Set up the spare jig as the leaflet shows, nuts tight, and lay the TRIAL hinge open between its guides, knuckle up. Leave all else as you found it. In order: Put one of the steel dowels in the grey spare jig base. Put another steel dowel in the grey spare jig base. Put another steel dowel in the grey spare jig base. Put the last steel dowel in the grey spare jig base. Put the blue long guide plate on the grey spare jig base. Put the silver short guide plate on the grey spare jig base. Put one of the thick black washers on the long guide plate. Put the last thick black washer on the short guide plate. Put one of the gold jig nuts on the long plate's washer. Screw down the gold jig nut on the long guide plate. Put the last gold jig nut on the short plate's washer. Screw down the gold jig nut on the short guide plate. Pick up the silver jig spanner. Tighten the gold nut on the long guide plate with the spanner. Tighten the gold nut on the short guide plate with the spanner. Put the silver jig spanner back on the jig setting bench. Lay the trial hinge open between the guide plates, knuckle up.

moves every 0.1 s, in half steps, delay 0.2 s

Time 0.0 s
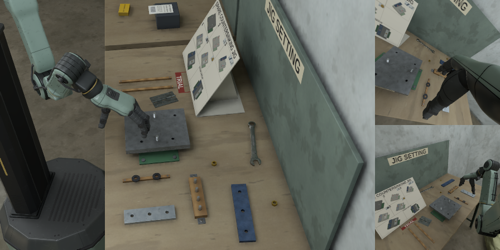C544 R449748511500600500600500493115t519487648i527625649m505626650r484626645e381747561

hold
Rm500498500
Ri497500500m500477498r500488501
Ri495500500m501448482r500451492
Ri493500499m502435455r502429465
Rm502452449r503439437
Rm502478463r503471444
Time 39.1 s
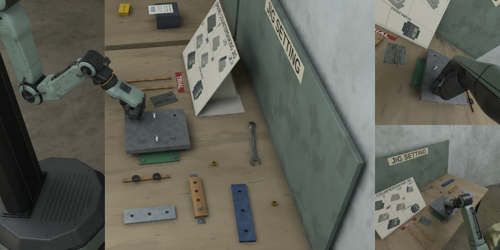C544 R450785561500600500598500479000t519544649i522568650m508554576r486552567e355778590

R502502500
R502500498
hold
R502498496
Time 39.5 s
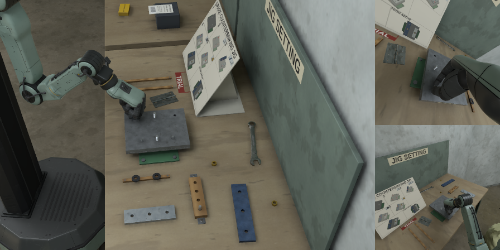C544 R450785561500600500598500479000t520544648i522567650m508554576r486552567e355778590

R500496498
R500500500
R500502502
R500504502
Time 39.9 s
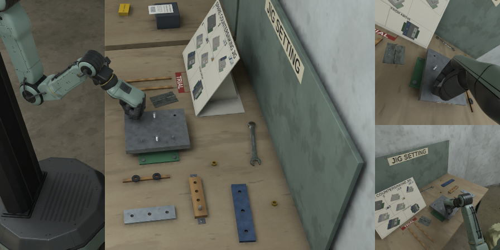C544 R450785560500600500598500479000t520544648i522567650m508554576r486552567e355778589

R500504500
R500504500
R502504498
R500502496
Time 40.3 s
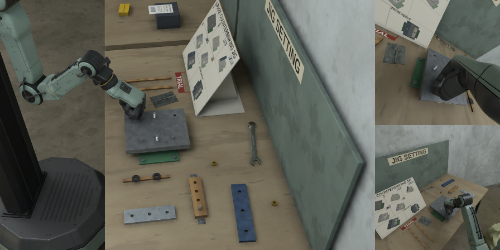C544 R450785560500600500598500479000t520544648i522567650m508554576r486552567e355778590

R498500496
R500502500
Rt501512497
R500504502
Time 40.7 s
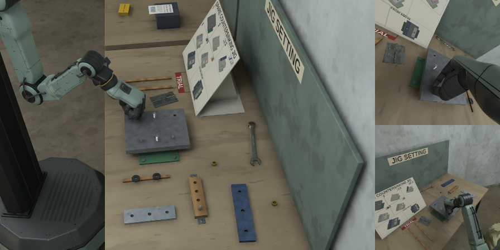C544 R450785560500600500598500479000t521543648i522567650m508554576r486552567e355778590

hold
R500506500
R500504500
R496502500
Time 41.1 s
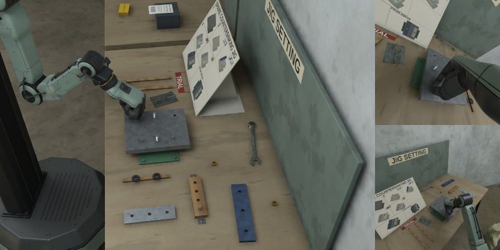C544 R450785560500600500598500479000t520544649i522567650m508554576r486552567e355778590

R496502498
R498500498
R496498502
R498498500
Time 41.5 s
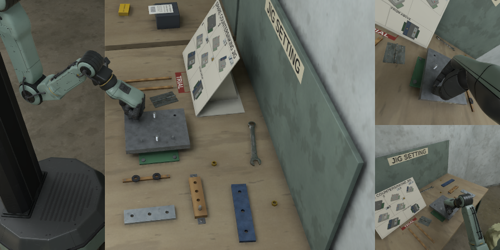C544 R449785560500600500598500479000t520544649i522567650m508554576r486552567e355778590

R500502500
R500504500
R500504500
hold
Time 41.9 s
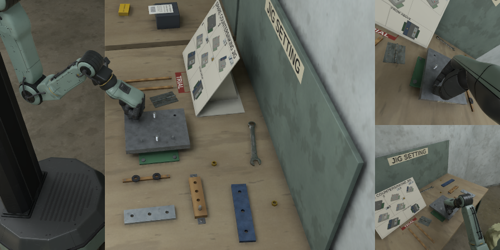C544 R449785560500600500598500479000t520544649i522568650m508554576r486552567e355778590

hold
R498502504
hold
R500500504
R500498502
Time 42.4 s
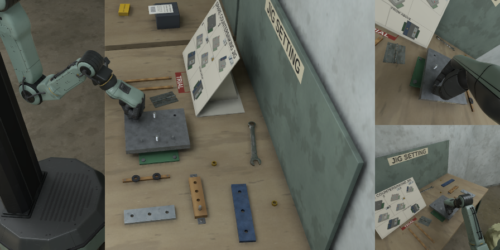C544 R449785561500600500598500479000t520544649i522568650m508554576r486552567e354778590

hold
R500502500
hold
R500504500
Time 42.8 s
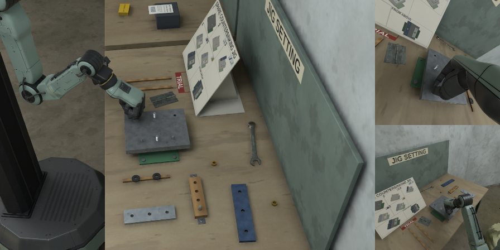C544 R449785561500600500598500479000t520544649i522568650m508554576r486552567e355778590

hold
R498504502
R500502502
R504500504
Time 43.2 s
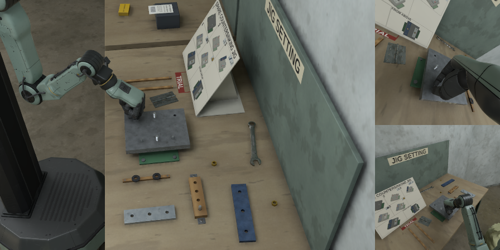C544 R449785561500600500598500479000t520544649i522568650m508554576r486552567e355778590

R500500500
R498502498
R498504500
hold
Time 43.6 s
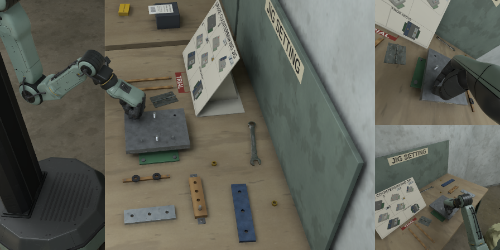C544 R449785561500600500598500479000t519544649i522568650m508554576r486552567e355778590

R500506500
R502504502
R504502502
R506500500
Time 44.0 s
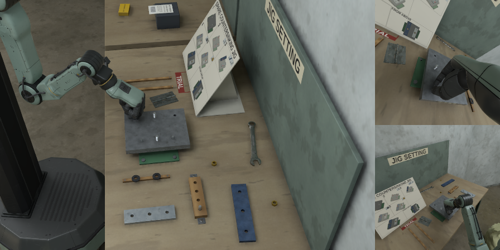C544 R449785561500600500598500479000t519544649i522568650m508554576r486552567e355778590

hold
R504498500
R502498500
R500500500
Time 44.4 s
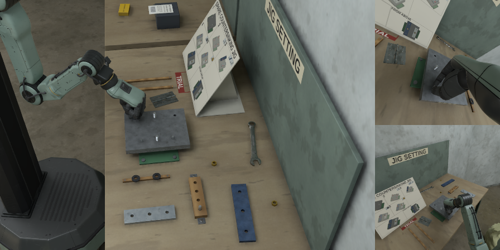C544 R450785561500600500598500479000t519544649i522567650m508554576r486552567e355778590

R500502500
hold
R502504500
R504504500
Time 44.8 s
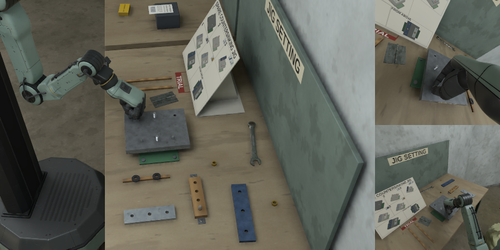C544 R450785561500600500598500479000t519544649i522567650m508554576r486552567e355778590

hold
R502504498
R500502498
hold
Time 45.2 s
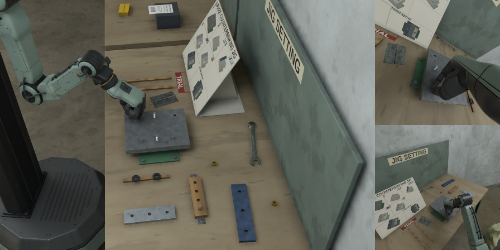C544 R450785561500600500598500479000t519544649i522567650m508554576r486552567e355778590

hold
hold
R504500498
R506500496
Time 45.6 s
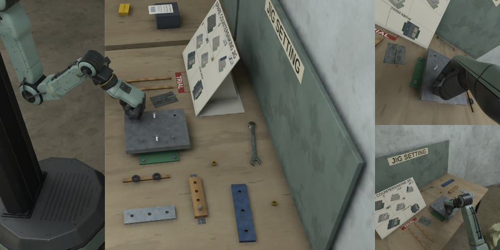C544 R450785561500600500598500479000t519544649i522567650m508554576r486552567e355778590

hold
R504498498
R502496498
R500500498
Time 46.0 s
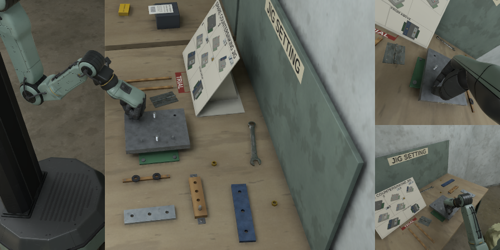C544 R450785560500600500598500479000t519543649i522567650m508554576r486552567e356778589

R500502498
R500502498
R502504498
hold
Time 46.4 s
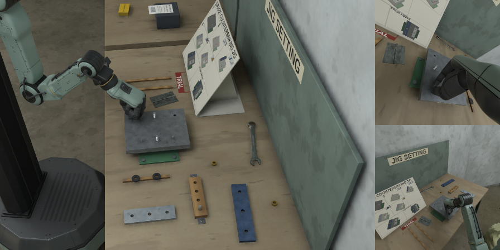C544 R450785560500600500598500479000t520543649i522567650m508554576r486552567e356778589

hold
R504502498
R502500496
R498500498
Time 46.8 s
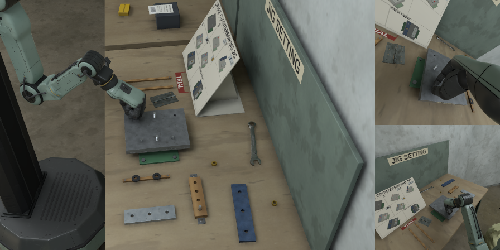C544 R450785560500600500598500479000t520543649i522567650m508554576r486552567e356778589

R498502498
R500504498
hold
R500504500
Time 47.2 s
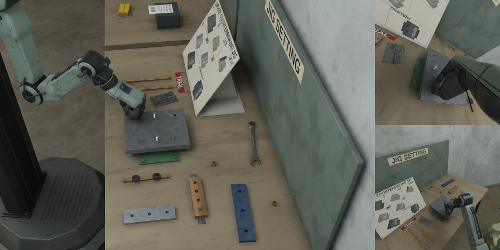C544 R450785560500600500598500479000t520543649i522567650m508554576r486552567e355778589

R500502498
R498500496
R498502498
hold
R500504500
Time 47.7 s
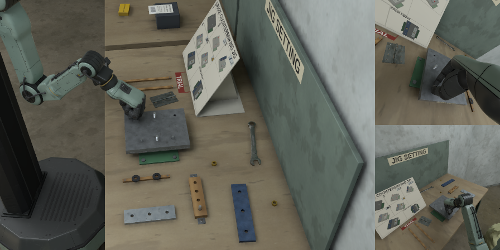C544 R450785560500600500598500479000t520543649i522567650m508554576r486552567e355778589

hold
R500504498
R498502496
R498502498
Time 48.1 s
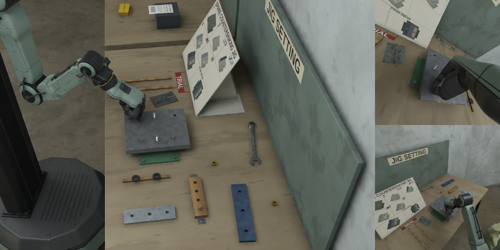C544 R450785560500600500598500479000t520543649i522567650m508554576r486552567e355778590

R498502500
hold
R500504500
hold
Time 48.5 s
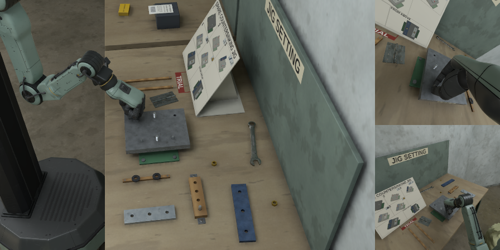C544 R449785560500600500598500479000t520544649i522567650m508554576r486552567e355778590

hold
R496504498
R496502500
R496500500
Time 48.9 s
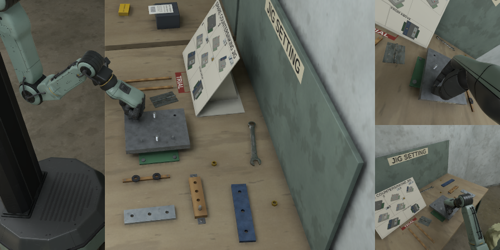C544 R449785560500600500598500479000t520544649i522567650m508554576r486552567e355778590

R496498500
hold
R500500502
R500502502
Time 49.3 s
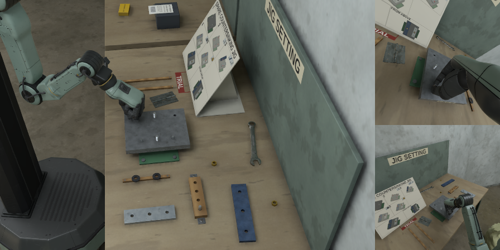C544 R449785560500600500598500479000t520544649i522568650m508554576r486552567e355778590

R498504500
R500506500
R498506500
R496504500
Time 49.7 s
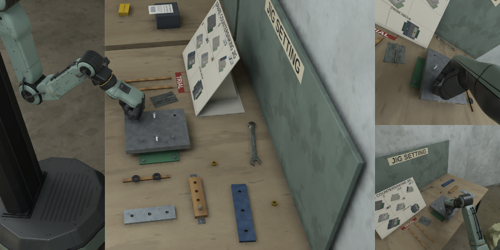C544 R449785560500600500598500479000t520544649i522568650m508554576r486552567e354778590

R496502502
R500500502
R500502502
hold
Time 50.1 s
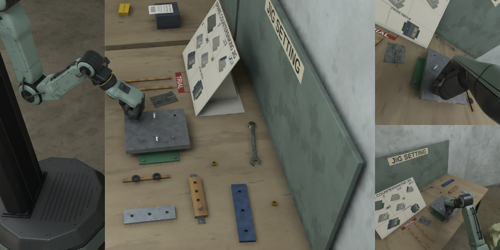C544 R449785560500600500598500479000t520544649i522568650m508554576r486552567e354778590

R500504500
R500506500
R498504502
R496502504
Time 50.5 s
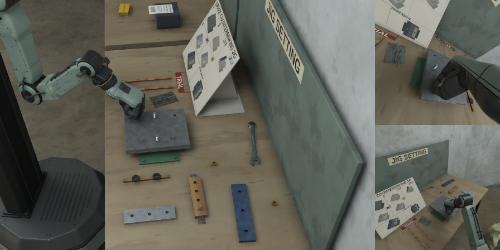C544 R449785561500600500598500479000t520544649i522568650m508554576r486552567e354778590

R498502504
R498500504
R498498504
R500500502
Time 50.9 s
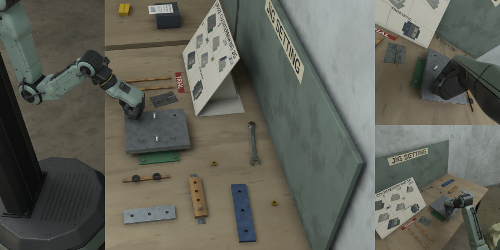C544 R449785561500600500598500479000t520544649i522568650m508554576r486552567e354778590

R500502500
R500502500
R500504500
R500504502
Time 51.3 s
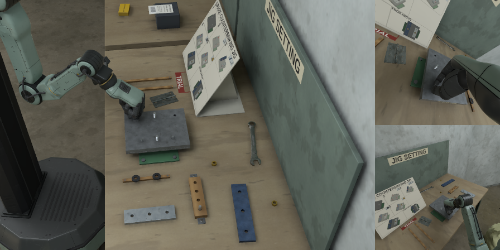C544 R449785561500600500598500479000t520544649i522568650m508554576r486552567e354778590

hold
R500500504
R502500502
R502502500
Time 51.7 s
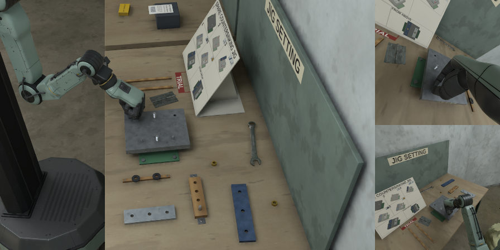C544 R449785561500600500598500479000t520544649i522568650m508554576r486552567e354778590

R500504500
hold
hold
R502504504
R504502504
